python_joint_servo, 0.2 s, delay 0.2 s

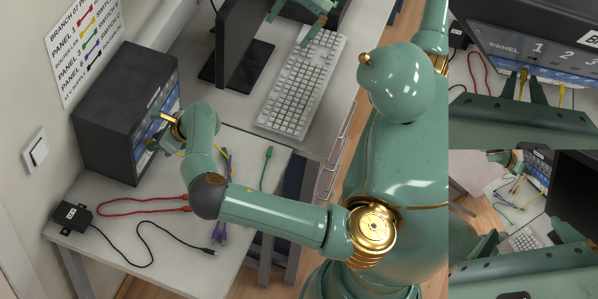R joints 6 103 13 120 -60 65 -60, 418 -276 307, 30 67 -67, 91 -41 0, 110. L joints 107 16 -115 87 -143 69 69, 639 62 127, 66 0 -75, 0 -100 1, 27. Torso joints 326. Base. Camera 72 947 1526, 23 -54 -81, -92 -40 1
right.servo_j([0.112, 1.798, 0.224, 2.090, -1.053, 1.128, -1.046])
right.gripper.move(0.110)
left.servo_j([1.870, 0.272, -2.010, 1.519, -2.490, 1.207, 1.213])
left.gripper.move(0.027)
torso.move(0.326)
base.move(0.000, 0.000, 0.000)

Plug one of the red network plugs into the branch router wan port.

right.servo_j([0.116, 1.797, 0.222, 2.092, -1.056, 1.130, -1.044])
left.servo_j([1.903, 0.288, -2.007, 1.575, -2.488, 1.239, 1.221])
left.gripper.move(0.022)
